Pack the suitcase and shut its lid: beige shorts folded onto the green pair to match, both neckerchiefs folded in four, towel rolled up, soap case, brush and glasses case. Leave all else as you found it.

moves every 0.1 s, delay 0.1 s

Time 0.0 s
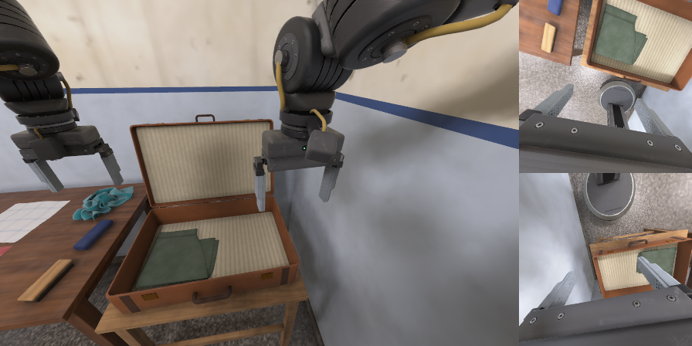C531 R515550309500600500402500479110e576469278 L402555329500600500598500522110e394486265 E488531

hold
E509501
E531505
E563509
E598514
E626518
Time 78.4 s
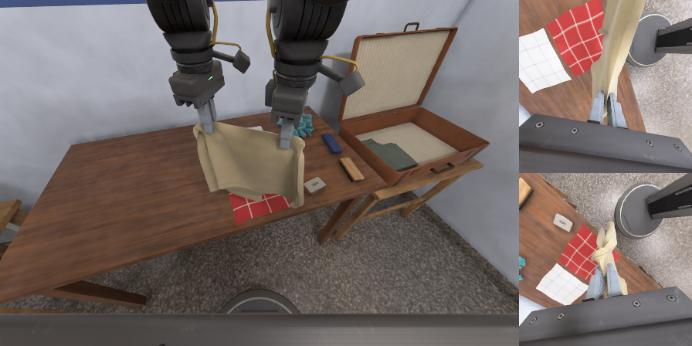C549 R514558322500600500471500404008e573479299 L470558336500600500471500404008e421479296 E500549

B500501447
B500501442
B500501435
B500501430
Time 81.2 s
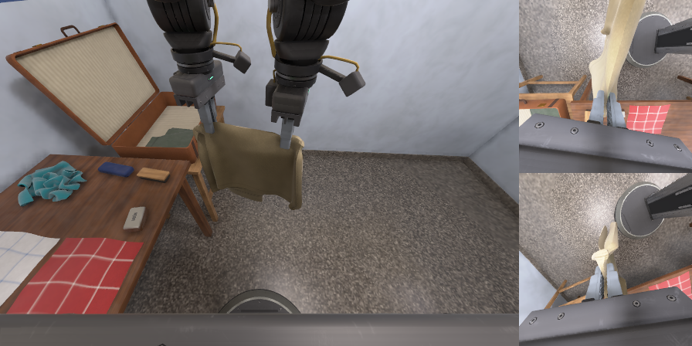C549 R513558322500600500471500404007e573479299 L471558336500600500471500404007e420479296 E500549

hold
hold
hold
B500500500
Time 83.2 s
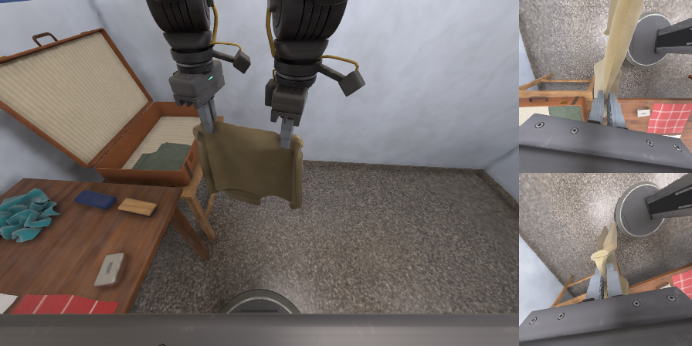C549 R513558322500600500471500404007e573479299 L471558336500600500471500404007e420479297 E500549

B567499502
B570499501
B572499501
B574499502
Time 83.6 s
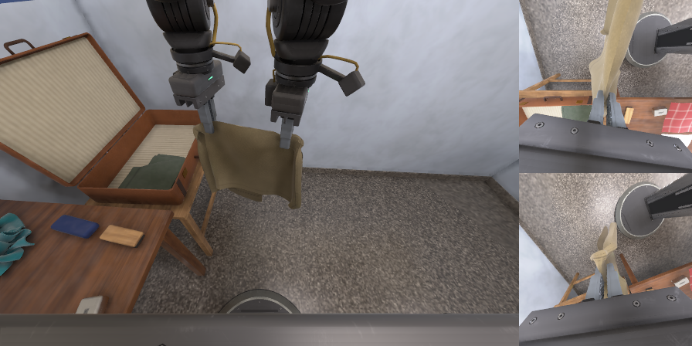C549 R513558322500600500471500404007e573479299 L471558336500600500471500404007e420479297 E500549

B575499502
B578499503
B577499503
B579500503
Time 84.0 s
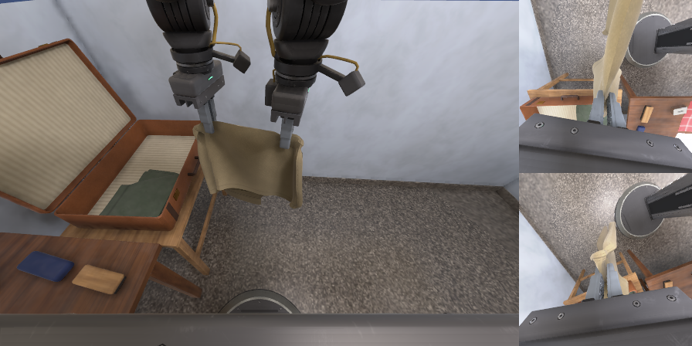C549 R513558322500600500471500404007e573479299 L470558336500600500471500404007e420479296 E500549

B579500503
B578500502
B577500501
B577500501
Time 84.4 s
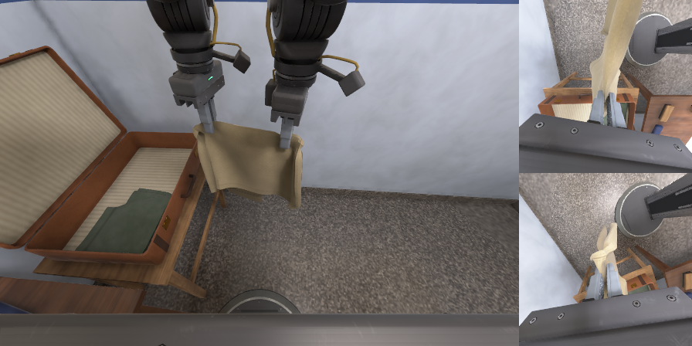C549 R513558322500600500471500404007e573479299 L471558336500600500471500404007e420479296 E500549

B577500501
B576500501
B573500501
B572500500
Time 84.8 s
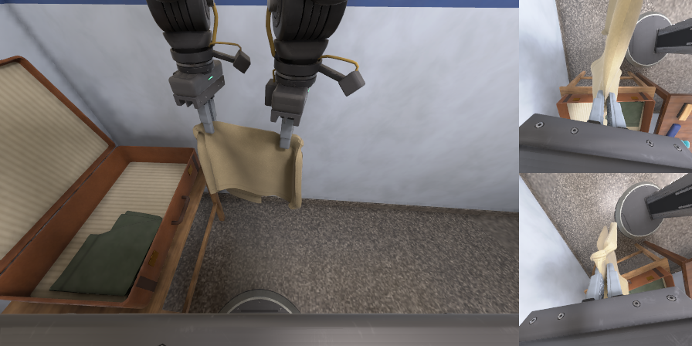C549 R513558322500600500471500404007e573479299 L471558336500600500471500404007e420479296 E500549

B569500501
B568500501
B564500501
B560500500
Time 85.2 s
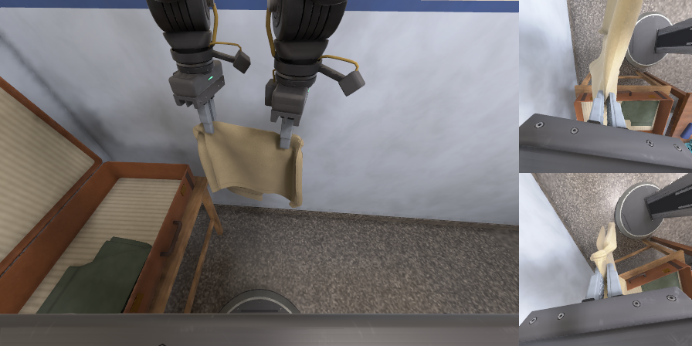C549 R513558322500600500471500404007e573479299 L470558336500600500471500404007e420479296 E500549

B557500500
B554500500
B551500501
B546500501
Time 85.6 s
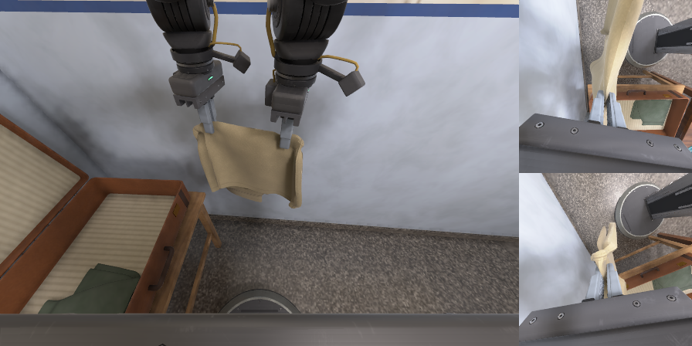C549 R513558322500600500471500404007e573479299 L471558336500600500471500404007e420479296 E500549

B542500501
B537500500
B533500500
B528500500
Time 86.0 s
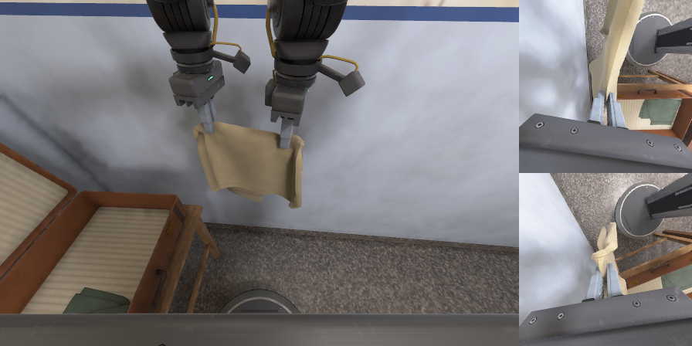C549 R513558322500600500471500404007e573479298 L471558336500600500471500404007e420479296 E500549

B524500500
B518500500
B513500500
B509500500
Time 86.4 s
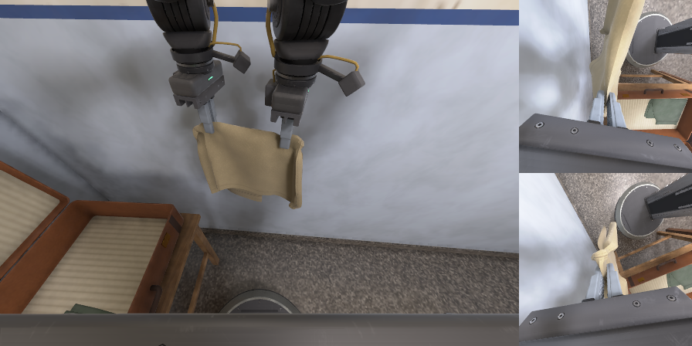C549 R513558322500600500471500404007e573479298 L471558336500600500471500404007e420479296 E500549

hold
B501500503
B499500509
B500500517
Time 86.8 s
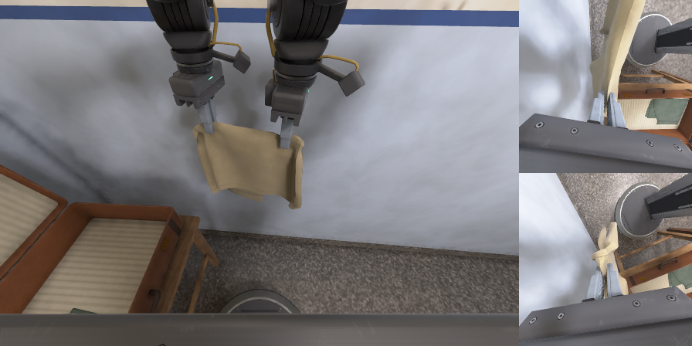C549 R513558322500600500471500404007e573479299 L470558336500600500471500404007e420479296 E500549

B500500525
R498500500 L498500500 B500500532
B500500539
B500500546
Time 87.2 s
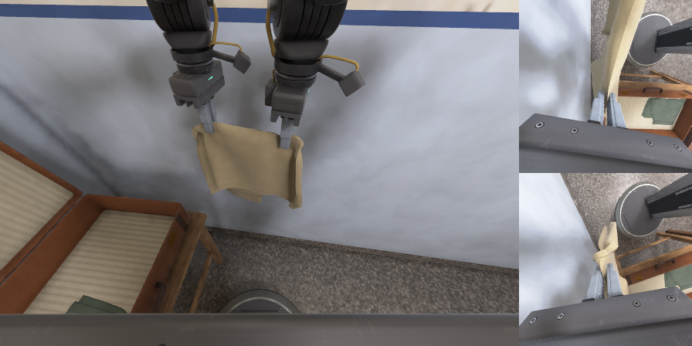C549 R513558322500600500470500404007e572479299 L470558336500600500471500404007e420479296 E500549

B500500552
L499499499 B500500559
R499499500 B500500564
B500500568
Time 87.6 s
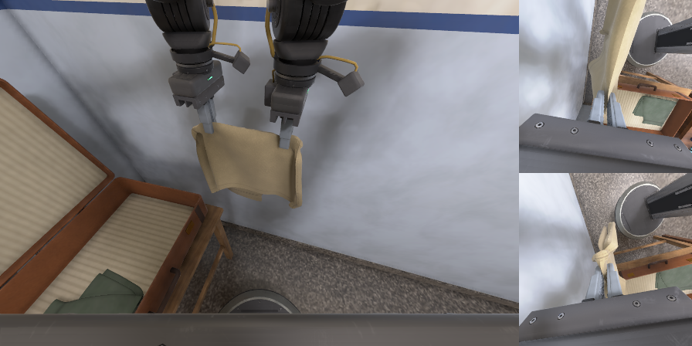C549 R513558322500600500470500404007e572479299 L470558336500600500471500404007e420479296 E500549

B500500573
R500499499500499500500 B500500577
B500500581
B500500584
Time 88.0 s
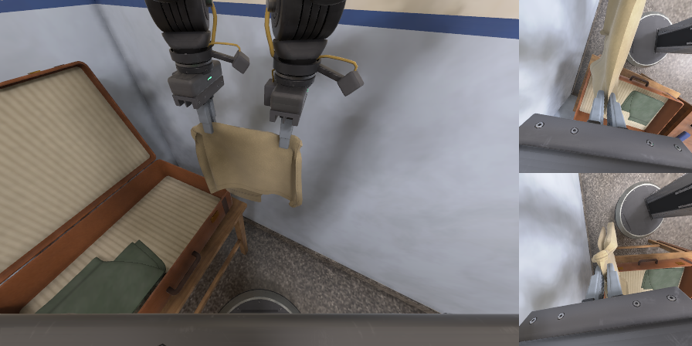C549 R513558322500600500470500404007e572479299 L470558336500600500471500404007e420479296 E500549

R499500499 L499499499500499500500 B500500585
B500500588
B500500587
R500499499 B500500588
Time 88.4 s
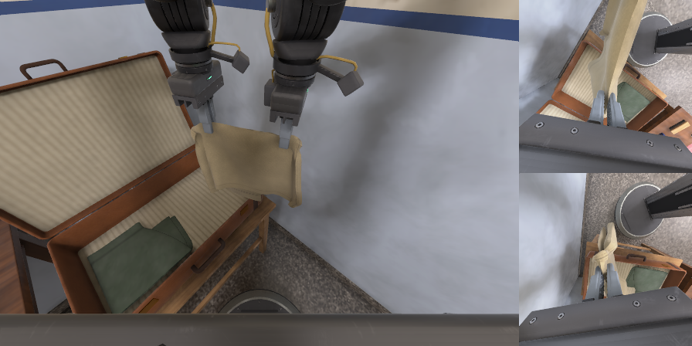C549 R513558322500600500471500404007e572479299 L470558336500600500472500404007e420479296 E500549

B500500588
B500500588
B500500584
B500500582
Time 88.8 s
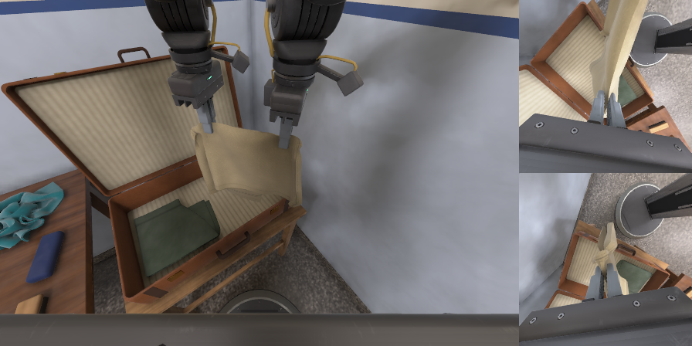C549 R513558322500600500471500404007e572479299 L470558336500600500472500404007e420479296 E500549

B500500580
B500500577
B500500572
B500500567
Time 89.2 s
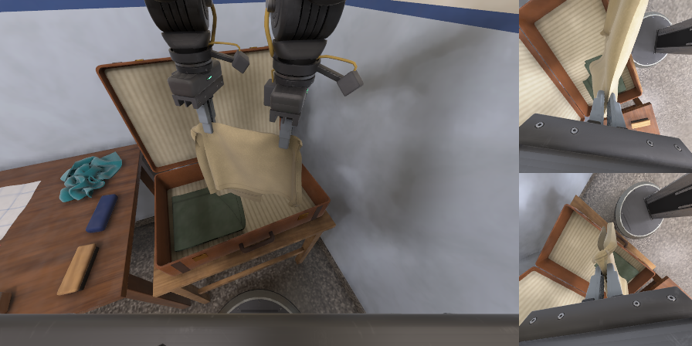C549 R513558322500600500471500404007e572479299 L470558336500600500472500404007e420479296 E500549

B500500561
B500500556
B500500551
L501500500 B500500544
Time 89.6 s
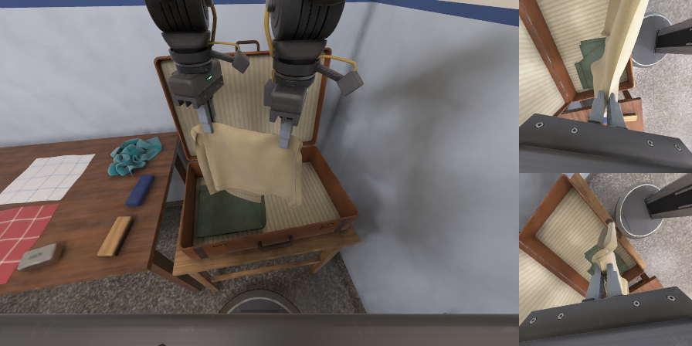C549 R513558322500600500471500404007e572479299 L470558336500600500472500404007e420479296 E500549

R501499500 B500500537
B500500530
R502500499 B500500523
R502500499 L502499499 B500500516
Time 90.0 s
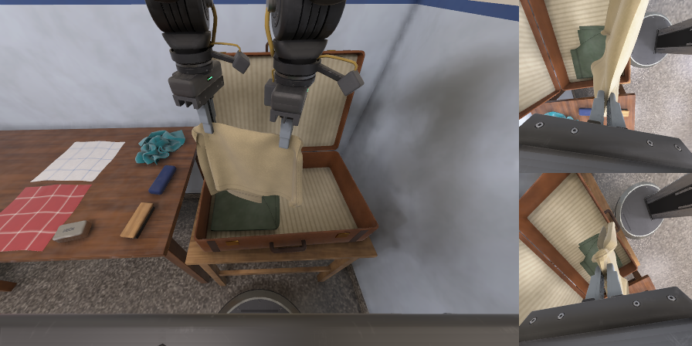C549 R513558323500600500471500404007e573479299 L470558336500600500472500404007e420479296 E500549

L502499500500501500500 B500500508
hold
hold
hold
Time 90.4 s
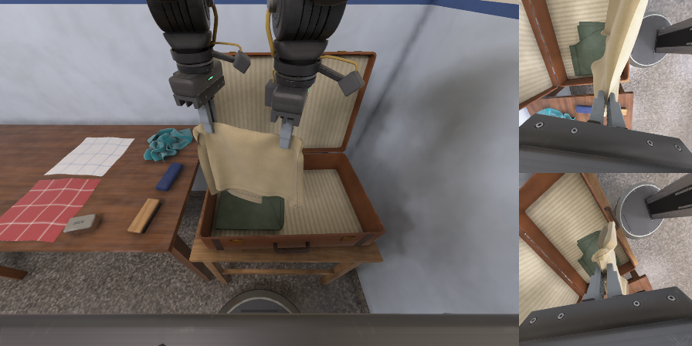C549 R513558322500600500471500404007e573479299 L471558336500600500471500404007e420479296 E500549

hold
hold
hold
hold
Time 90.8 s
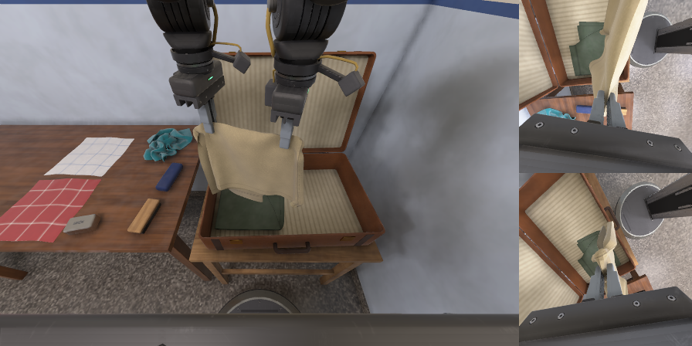C549 R513558322500600500471500404007e573479299 L471558336500600500471500404007e420479296 E500549

hold
hold
hold
R499501507501499500500 L499500504501499500500
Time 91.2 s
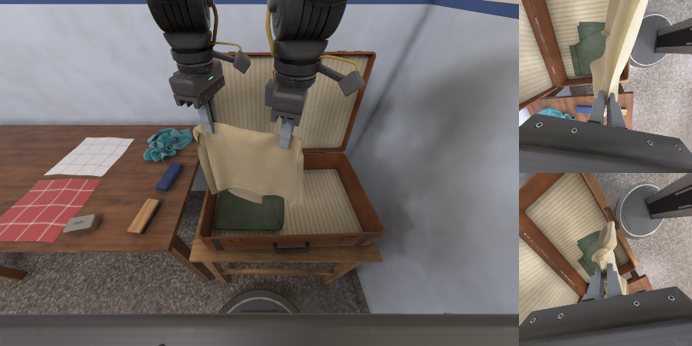C549 R513558322500600500471500404007e573479299 L471558336500600500471500404007e420479296 E500549

R499502515501497500500 L497502509501498500500
R498504525502496499500 L496504515502496500500
R498505531502495499500 L495506520502495500500
R497507534503494499500 L495507522503494499500
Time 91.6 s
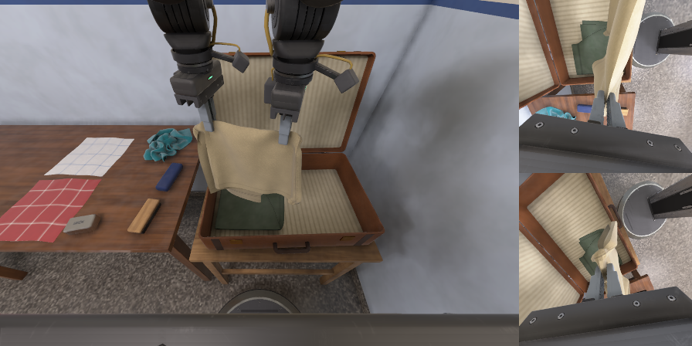C549 R513559328500600501474501403007e570480300 L470559339500600501474501404007e420480298 E500549

R498509534503494500500 L495508523503494499500
R498510533503494500500 L496509522503494499500
R498510532504494500500 L496511522503495500500
R498511532504494500500e486507506 L497511522503495500500
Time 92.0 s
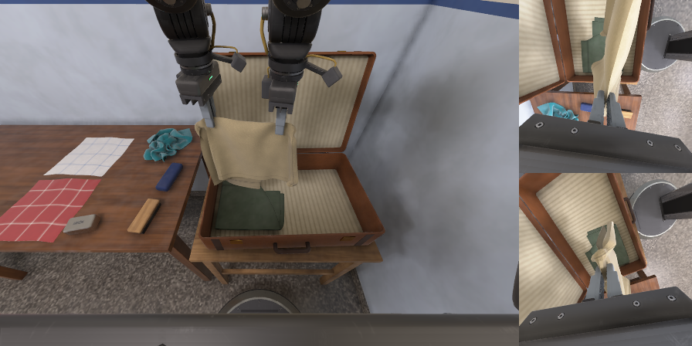C549 R512562342500600504482504402007e565484304 L468562348501600505482505402007e421484301 E500549

R498512531504494499500 L497512522503494500500
R498512530503495499500 L496512521503494500500
R498513529503495500500 L496513522503494500500
R498514529503494500500 L497514522503495499500
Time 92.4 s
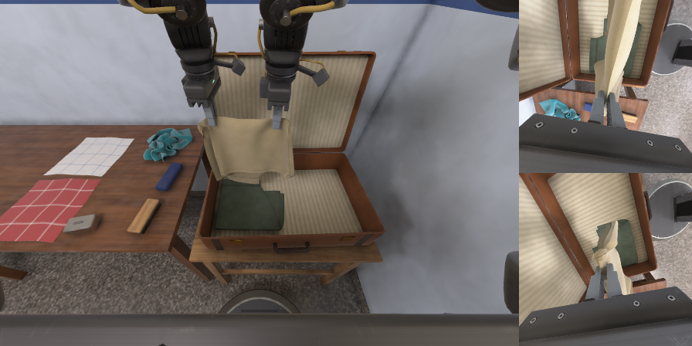C549 R511567354501600508490508401007e558488307 L466567357500600509489509401007e423488306 E500549

R498515528504494500500 L498515522503495499500
R498515527504495499500 L498515522503495500500e506511509
R498515526504495499500 L498515523504495500500e508510509
R499516527504497500500 L499515524505497500500
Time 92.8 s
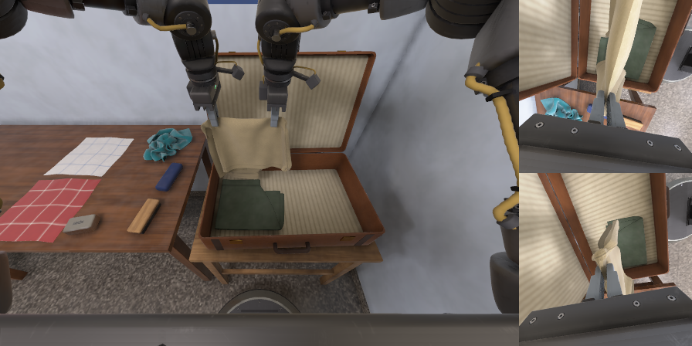C549 R510573366500599512497512401007e553494311 L465573366500599512497512401007e425493310 E500549

R499518528505499500500 L499518526505499500500
R499520530506500500500 L500520528505500500500
R499521530506500500500 L500522530505500500500
R500523528505499500500e493528513 L500522529505500500500e505524514
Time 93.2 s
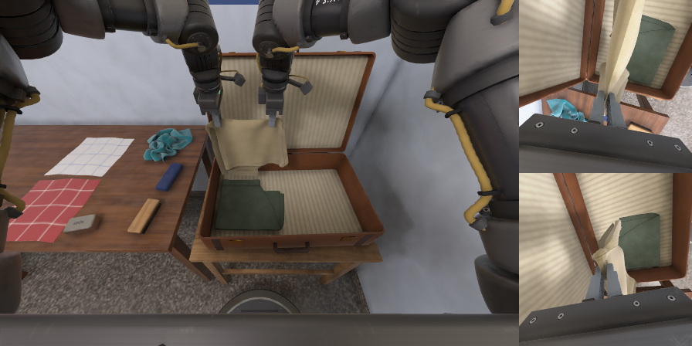C549 R509581377500598518499518402007e549501315 L464581377500598518499518402007e428500314 E500549

R500524526505500500500e495531514 L500523527506500500500e504527514
R500525524506500500500e496530513 L500525524506500500500e502525512
R500526520506500500500e498526510 L500526521505500500500e503521510
R500526514505500500500e502524510 L500527515505500500500e500519507
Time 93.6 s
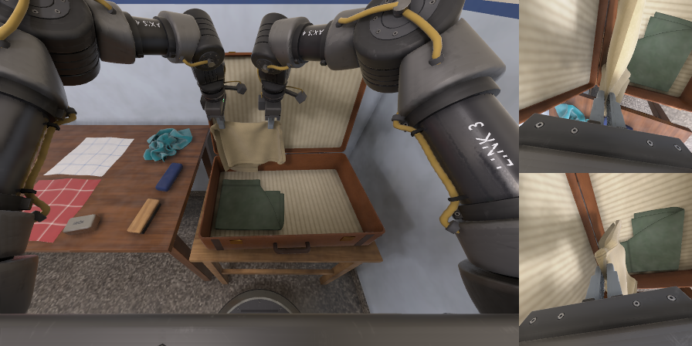C549 R509591388500597525500525403007e546513320 L464591388500597525499525403007e430510320 E500549

R500526508505500500500 L501526509505500500500
R500528501 L500528501
R500530495 L500530495
R500530490 L500530489e487521506
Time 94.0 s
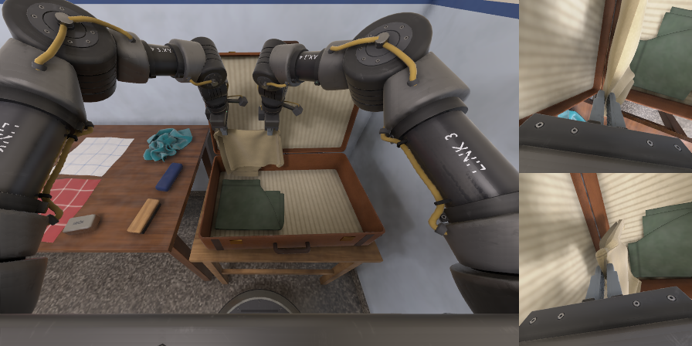C549 R509602392500595530500530405007e547522324 L464602393500595530499530405007e430517323 E500549

R500528486500500500500 L500528485
R500526481499500500500 L500525481499500500500
R501524477498500500500 L500524478498500500500
R501523475 L501523476498500499500
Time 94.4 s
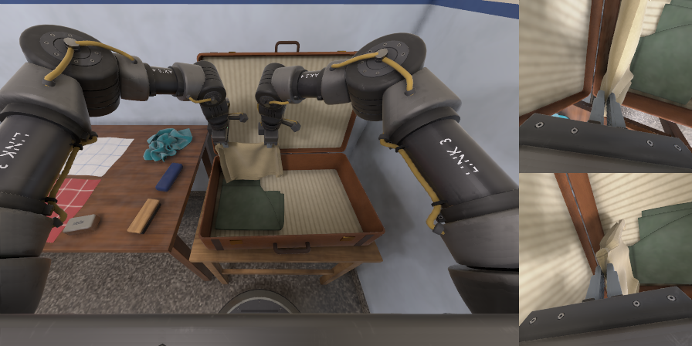C549 R509614387500595530500530405007e551527326 L464614387500595530499530405007e425525325 E500549

R501523475498499500500 L501523475498500499500
R500523476 L500524475498500500500
R500523476498500500500 L500523476
R501523476e505508502 L500523476498500500500
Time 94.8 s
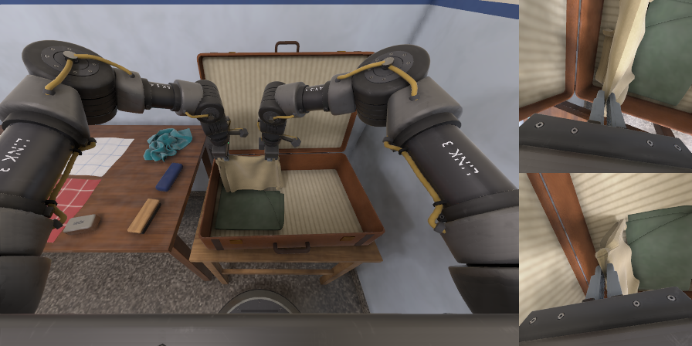C549 R509624378500596527500527404007e556531327 L465624378500596527499527404007e421529325 E500549

R501523476498500500500 L501522476
R500522476 L501523476498500500500e497509501
R500521477498500500500 L500522476
R500518480 L500518480
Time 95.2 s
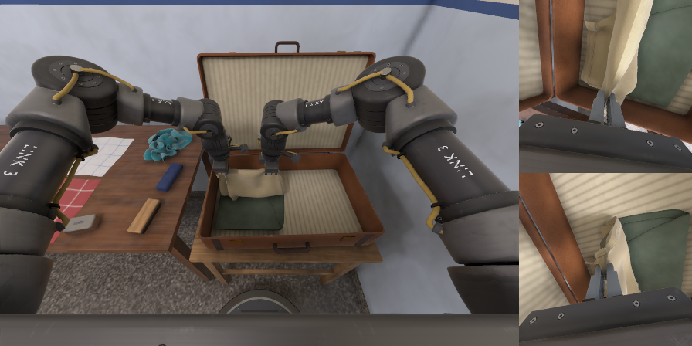C549 R510633368500597525500525403007e558535328 L465633368500597525499525403007e419534326 E500549

R500513485 L500512485499500500500
R500506492 L500506492
hold
L500500500
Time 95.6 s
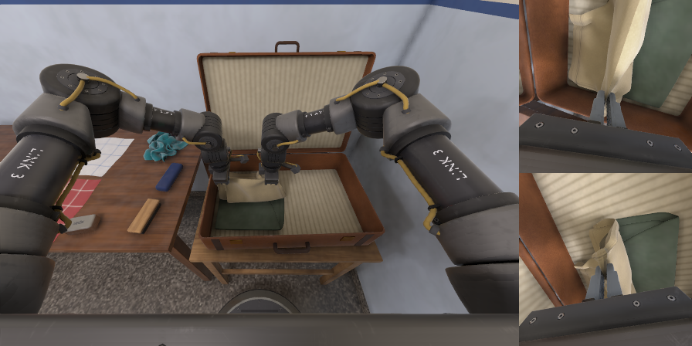C549 R510639362500597524500524403007e558538329 L465639362500597524500524403007e418537326 E500549

R500500500
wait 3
R500504495 L500504496
R500509490 L500509491
R501515484499500500500 L500515484499500500500
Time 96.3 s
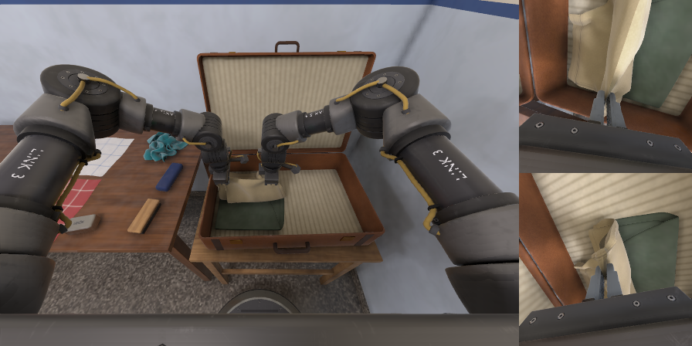C549 R510640361500597524500524403007e558538329 L465639362500597524499524403007e418537326 E500549

R501518482 L500518480
R500520478498500500500 L500520478498500500500
R500520477e497513501 L501520477
R500519477498500500500e497510500 L501520477498500500500
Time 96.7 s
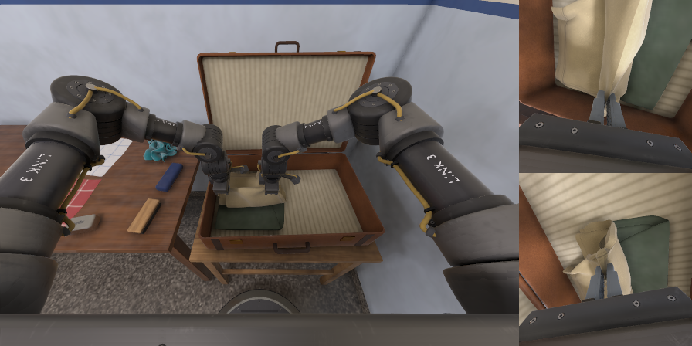C549 R510647354500597523499523403007e559543329 L465646354500597523499523403007e417542327 E500549

R501520476 L500520476e502513501
R501519475498499500500 L499519475498500500500
R500516476498499500500 L500516476498500500500
R500519474498500500500 L500519474
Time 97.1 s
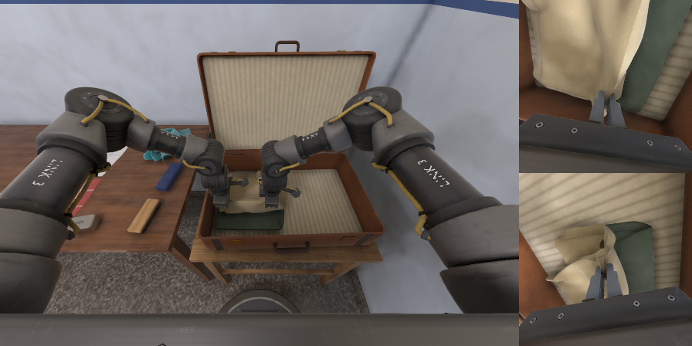C549 R510654345500598521500521402007e558548329 L465654345500598521499521402007e418547327 E500549

R500516476498500500500 L500516476498500500500
R500513479498500500500 L500513479
R500509485 L500509484498500500500
R500505491499500500500 L501505491
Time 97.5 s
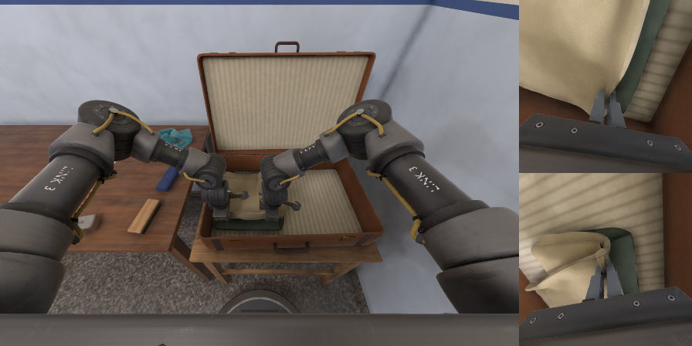C549 R510661335500598518500518402007e557554329 L465661335500598518499518402007e418554327 E500549

Le498504500
hold
hold
hold
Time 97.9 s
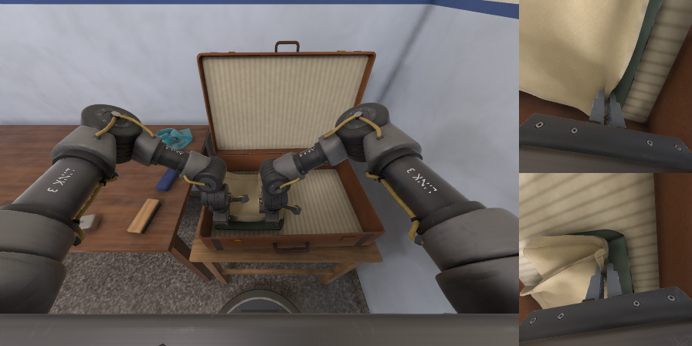C549 R510662333500598517500517402007e557555329 L466662333500599517500517401007e418555327 E500549

R499499498498500500500 L499499497498500500500
R498498495496500500500 L498498495496500500500
R497497491493500500500 L497497492494500500500
R497497489492499500500 L497497489492500500500
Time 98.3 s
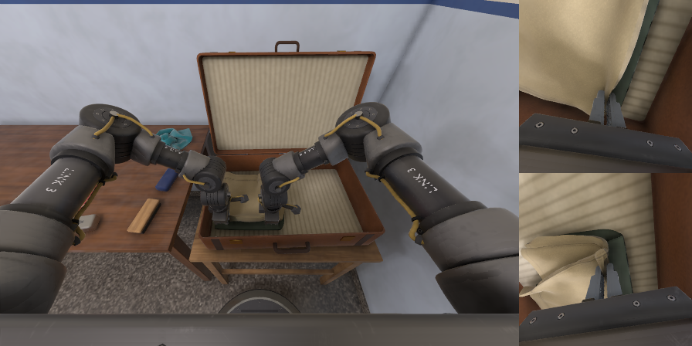C549 R510662332500599515499515401007e557555329 L465662332500599515500515401007e417555327 E500549

R498497488493499500500 L497497488492500500500
R498498488494500500500 L498498488494500501500
R498499487495500500500 L498499487495500501500
R499500487495500500500 L499499487496500500500
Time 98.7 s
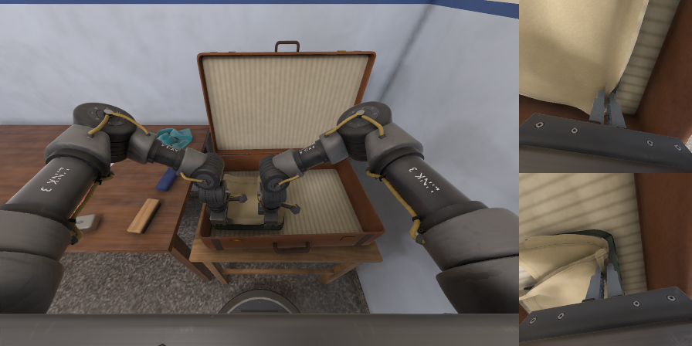C549 R509661328500600505500505400007e558554329 L464661328500600505500505400007e416554326 E500549

R500500489 L500499490497500500500
R500499492497500500500 L500500492497500500500
hold
hold
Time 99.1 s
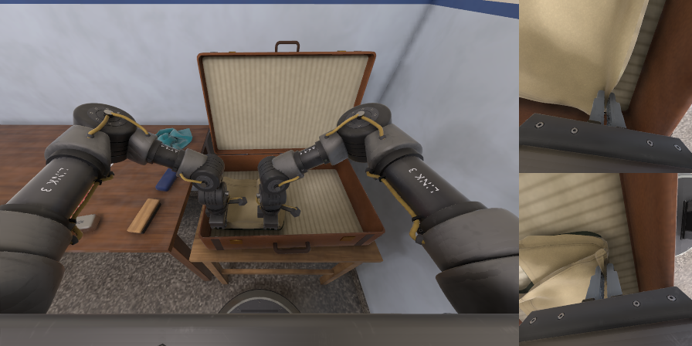C549 R509661323500600501500501400007e558555329 L464660324500600500500500400007e415554326 E500549

hold
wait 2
R500501500500500500505 L500500500500500500505
R500501501500500500517 L500500501500500500517
R500501502 L500501502
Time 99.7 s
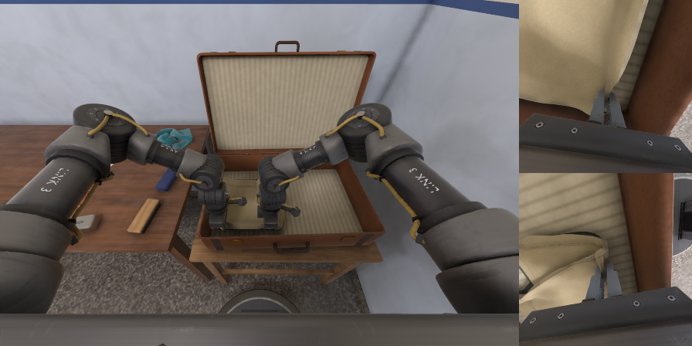C549 R509661323500600500500500400011e558555329 L464661323500600500500500400007e415554326 E500549

R500500503500500500511 L500501503500500500528
R500501503 L500501503
R500499502 L500499502500500500530
R501490501e499490501 L500490501
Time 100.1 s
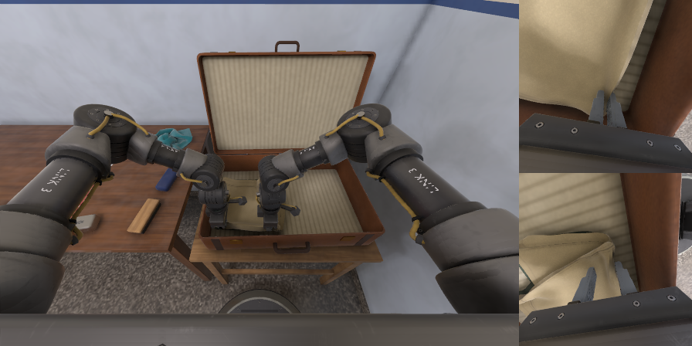C549 R509661324500600500500500400035e558555329 L464661324500600500500500400015e415555326 E500549

R500478500500500500503e501480501 L500478500500500500509
R500465500e505471501 L500465500
R500455500e507464500 L500455500
R501455499500499500500e508464499 L500454499500499500500
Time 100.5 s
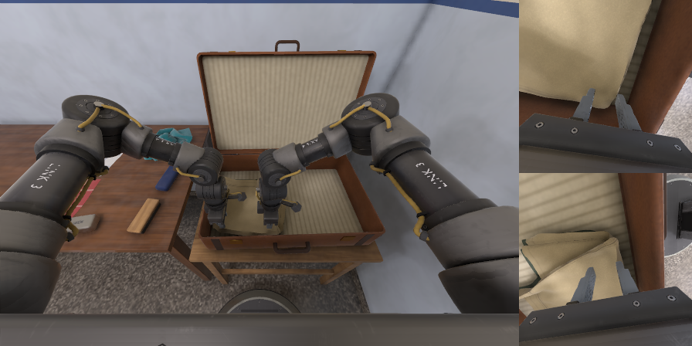C549 R509653324500600500500500400038e559549329 L464653325500600500500500400038e414548326 E500549

R500457500500496500503e505465497 L501456500500496500503
R502461501500490500500 L500461499500490500500
R504462503500485500500 L500463499500485500500
R507462506500482500500 L500463498500481500500e496470493
